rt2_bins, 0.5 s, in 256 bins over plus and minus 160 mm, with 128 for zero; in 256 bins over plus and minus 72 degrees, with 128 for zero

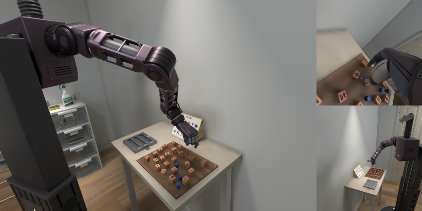R 262 -496 87, 0 0 -100, -25 -97 0, 17, tips 13 19 104, 12 59 105, 5 37 63, -8 34 56, -18 33 50. Base. Camera -355 -658 491, 85 42 -30, 41 -91 -11

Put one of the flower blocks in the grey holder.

0 128 128 104 128 129 129 202 128 128 128 128 128 128 128 128 128 128 128 128 128 128 128 128 128 128
